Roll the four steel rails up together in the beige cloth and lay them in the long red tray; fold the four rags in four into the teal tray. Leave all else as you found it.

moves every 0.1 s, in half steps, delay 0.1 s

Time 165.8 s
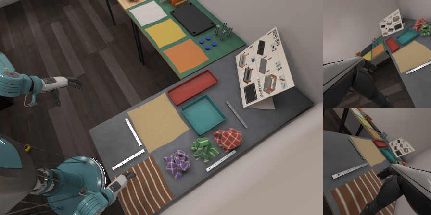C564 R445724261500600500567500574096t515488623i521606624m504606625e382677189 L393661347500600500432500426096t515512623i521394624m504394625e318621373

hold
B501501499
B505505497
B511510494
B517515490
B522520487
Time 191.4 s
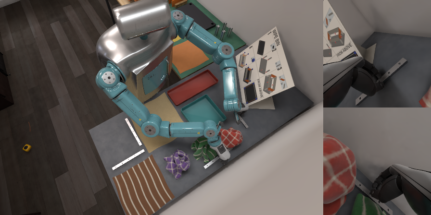C564 R569746298505600492556490417012t516534624i521560625m504562625e479704328 L605751363500600500411500454009t516463623i522440624m504439624e573683421

R499506502505500504500t500494501i500505501m500504501
R499504502507500505500t500497500m500502500
R499504502507500505500t500496500i500503500m500503500
R499506502505500504500
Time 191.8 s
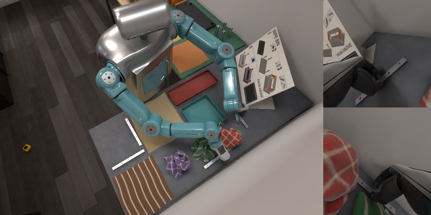C564 R569748298503600496556495417021t515529625i521565626m504565625e480703328 L605751363500600500411500454009t516463623i522440624m504439624e573683421

R500508500506500502500t500498500
R500512500506500502500
R501512498505500504500
R501512498505500504500
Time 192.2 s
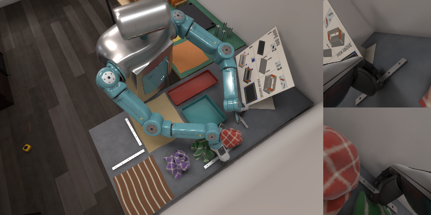C564 R569750298500600500556500417026t515526624i521567626m504567625e482702329 L605751363500600500411500454009t516463623i522440624m504439624e573683421

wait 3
Rt500502500i500498500m499500500
Rt501508499i500495499m500498500
Rt502515496i500490497m500495498
Rt502522493i500486495m501493497
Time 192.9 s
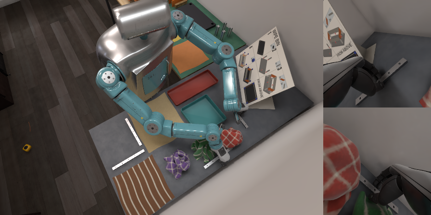C564 R569750298499600501556502417019t515530624i521564625m504565625e483701329 L605751363500600500411500454009t516463623i522440624m504439624e573683421

R500504500t501516495i500490497m500494498
Rt500506498i500496499m500499500
Rt501514495i499490497m500496499
Rt503525489i499482493m500492497 Lt503474488i498518493
Rt503527488i499481493m500491497
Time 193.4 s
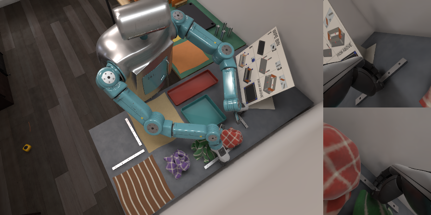C564 R569751298499600502556502417009t516536623i521560624m504561624e483701329 L605751363500600500411500454009t516463623i521440624m504439624e573683421

Rt503527487i499481492
Rt503528487i499481492m501491497
Ri499480492m501490497
Rt504529487m501490496
hold
R499500502t503530486i497479491m500489495 L500498500
R500494500498498499500 L500494500
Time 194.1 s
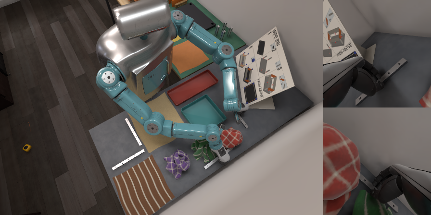C564 R569750298499600501556502417009t516536623i523560625m505560624e483701329 L605750363500600500411500455009t516463623i521440624m504439624e573683421

R500490500 L500488500
R503484499499500497500 L500484500
R501482498499500497500 L500484500t503473488i499520492m500511496
R501484498498500499500 L499490502502500501500t502485493i500512495m500506499
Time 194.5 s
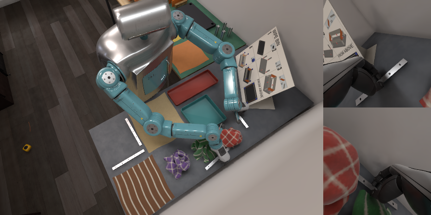C564 R569748298500600500556500417009t516536623i525558625m504561625e482701329 L605748363500600499411500454000t516450618i520446622m504445621e574681422

R500484500498500499500 L500490500t502492497i500510496m500502500
R502482501 L500486500t500514507i501494503m500495504
R500490500498500499500t504517491i496487494m500495499 L500490500t500510506i499498502m500499503
Rt501486506i497508503m500506504 L500496500t500507505i499500502m500500503
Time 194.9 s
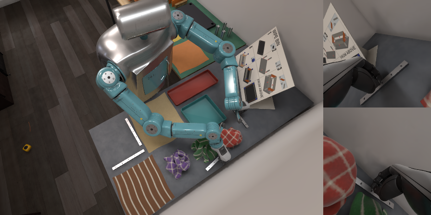C564 R569745298501600499556499417000t514550618i524551622m504554622e482701328 L605746363500600500411500454000t515451619i522445624m504445622e574680422

Rt501490506i498503503m500501503 Lt500500502i500503501m500503501
Rt502493505m500499502 Li500505500m500504500
R500500500i501498501 Li500505500m500503500
R500498500t500498501i500501500m500501500 Lt501490496i499508497m500503498
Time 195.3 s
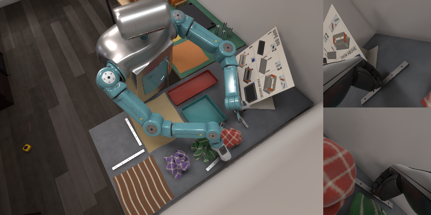C564 R569745298501600499556498417000t515541624i521555625m504555625e482701328 L605745363500600500411500454000t515458625i521446626m504447625e574680422

R499486502498500499500t500496500i500502500 L500496500t501493497i500505498m500501499
R499472502496500499500t500497500i500501500m500502500 L500490500t501497499i500502499
R497464501497500497500t500495500i500503500m500503500 L500486500t501508501i500494500m500493501
R497462503497500497500t500497500i500502500m500502500 L500486500t501505501i500497500m500498501
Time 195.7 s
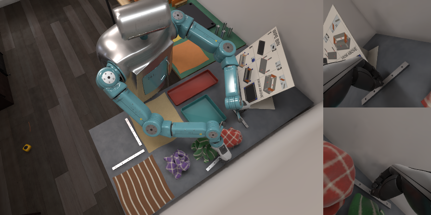C564 R569741298502600497556496417003t515538624i521556625m504556625e481701327 L605744363500600500411500454000t515457624i521447626m504448624e575679422

R496464505496500499500t501495500i500505500m500505500 L500486500t500509500i500494500m500493501
R496466505496500499500t501498500i500502500m500502500 L500486500t500502500i500498500m500499500
R494470509t500494500i500506500m500506500 L500484500t500506500i500494500m500494500
R491474512t500498500i500502500m500502500 L500484500t500501500i500499500m500499500
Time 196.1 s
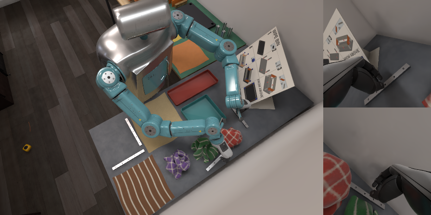C564 R568734299504600495556494418011t515534624i521560625m504560625e480701326 L605741363500600500411500454007t515464624i521442625m504442625e575678422

R490476513t500493500i500507500m500507500 L500486500t500507500i500494500m500493500
R491478516t500498500i500502500m500501500 L500486500t500501500i500499500m500499500
R491478516t500493500i500507500m500506500 L500486500t500506500i500494500m500494500
R490478513t500493500i500507500m500507500 L500486500t500510500i500490500m500490500
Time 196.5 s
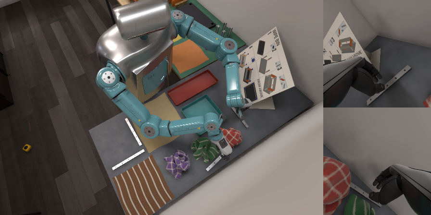C564 R566729302504600495556493418021t515529624i521565625m504565625e479701325 L605738363500600500411500454016t515469624i521438625m504437625e576677423

R494484509i500506500 Lt500512500i500488500m500488500
R499494504
Li500496500
hold
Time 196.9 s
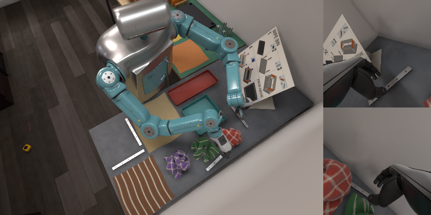C564 R565725304504600495556493418034t515522624i521572625m504572625e479701325 L605736363500600500411500454039t515480624i521426625m504426625e576676423

hold
Lt500503501i499497501m500502499
Lt500511502i498487502m500516490
Lt500522501i496480501m501526474
Lt500526498i495475497m502527459
